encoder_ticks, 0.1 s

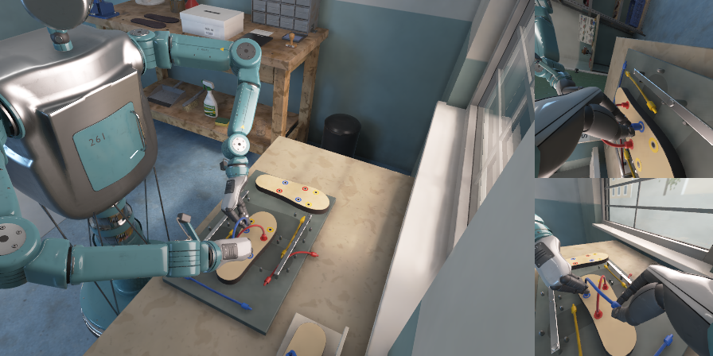R joints 80 33 -94 75 118 -34 -3, 545 -47 114, -33 48 -81, 82 57 0, 2, tips 15 33 125, 17 55 126, 7 45 63. L joints 96 33 -126 104 19 -17 27, 508 71 72, 53 0 -85, 0 100 -1, 0, tips 15 -39 126, 16 -54 126, 7 -44 68. Torso joints 295. Base. Camera 841 -498 817, -32 68 -65, 89 45 3
2955,2418,982,2905,3392,1667,2010,2,15,33,125,17,55,126,7,45,63,3146,2424,612,3234,2260,1852,2352,0,15,-39,126,16,-54,126,7,-44,68,295,0,0,2048

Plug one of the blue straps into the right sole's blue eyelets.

2956,2417,983,2904,3393,1666,2010,0,17,43,122,18,46,123,7,45,63,3220,2352,506,3168,2390,1964,2373,0,15,-50,122,18,-43,123,7,-44,68,294,0,0,2048
